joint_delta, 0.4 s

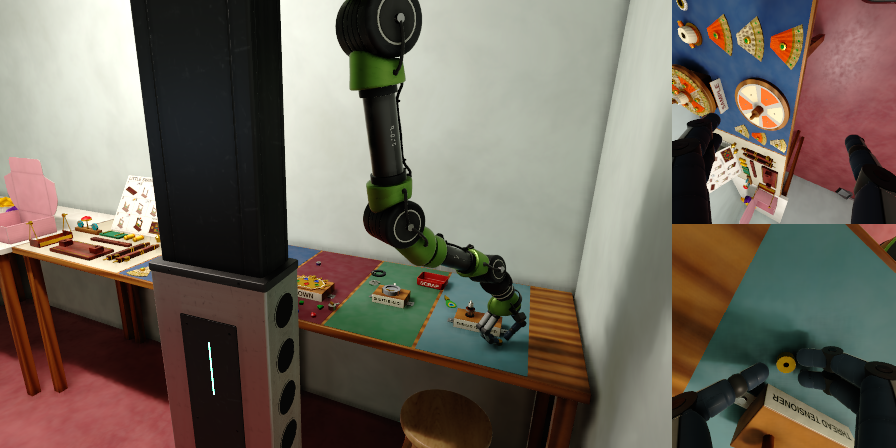R joints 40 3 64 -18 -29 -154, 397 -505 811, 0 0 -100, -60 80 0, 26, tips 0 -23 129, 12 20 130, -12 20 130. L joints 33 -23 128 -28 -111 -35, 282 427 1048, 33 34 -88, -94 6 -33, 126, tips 0 75 145, 12 -74 147, -12 -74 147. Torso joints 834. Base. Camera -689 -454 1441, 89 36 -29, 38 -93 0

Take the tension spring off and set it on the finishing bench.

R464457672517366492498t500501501i500499501m500499501 B500500500
